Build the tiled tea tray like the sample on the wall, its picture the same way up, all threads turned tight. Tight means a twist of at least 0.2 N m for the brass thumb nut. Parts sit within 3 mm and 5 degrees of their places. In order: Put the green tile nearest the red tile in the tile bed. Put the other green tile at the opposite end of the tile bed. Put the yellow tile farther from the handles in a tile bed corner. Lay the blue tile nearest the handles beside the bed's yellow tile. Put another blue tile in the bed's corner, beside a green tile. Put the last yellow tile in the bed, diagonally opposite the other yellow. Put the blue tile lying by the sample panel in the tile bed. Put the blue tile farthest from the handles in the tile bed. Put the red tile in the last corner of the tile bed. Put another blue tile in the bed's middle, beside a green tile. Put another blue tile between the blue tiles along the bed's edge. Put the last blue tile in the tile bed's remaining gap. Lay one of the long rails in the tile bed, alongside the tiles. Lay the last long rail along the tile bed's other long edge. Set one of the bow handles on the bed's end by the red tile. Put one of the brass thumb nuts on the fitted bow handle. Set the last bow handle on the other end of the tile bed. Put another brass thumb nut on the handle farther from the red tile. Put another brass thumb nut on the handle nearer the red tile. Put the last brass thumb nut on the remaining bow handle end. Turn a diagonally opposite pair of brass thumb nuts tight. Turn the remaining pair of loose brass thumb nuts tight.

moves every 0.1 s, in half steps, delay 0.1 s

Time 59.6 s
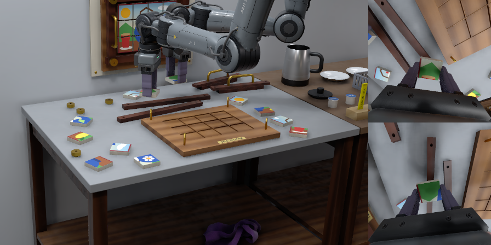C521 R502654740500600500561500421052e591603733 L482654703501600500481500402053e542601637

L525504469500442500500
L533504456500418500500
L540504449500406500500
L542504448500402500500
L540504449500400500500
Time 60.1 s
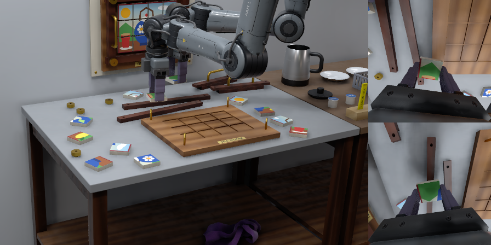C521 R502654740500600500561500421052e590603733 L489655694500600500541500409053e547603627

L540504449499400498500
L542506448499400498500
L540506449498400501500
L540504449498400501500
L539504450499402498500
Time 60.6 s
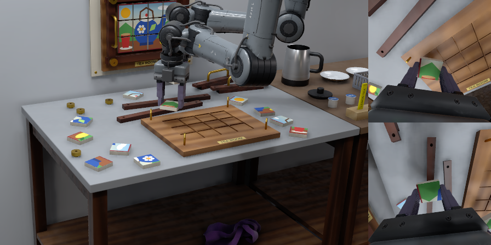C521 R502654740500600500561500421052e590603733 L500656680500600500598500482053e550603612

L533516456499416498500
L527530468500436500500
L515540483500462500500e560504518
L506540494500486500500e561504534
L502524499e534502523
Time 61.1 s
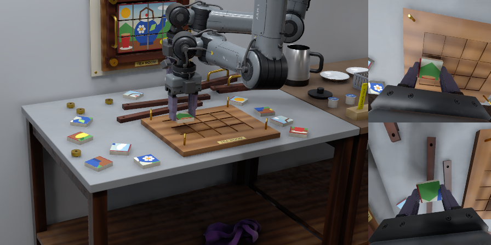C521 R502654740500600500561500421052e590603733 L508661670500600500589500546053e558603607

L499506498498500501500e508502504
hold
L500500500500500500500
L501500502
hold
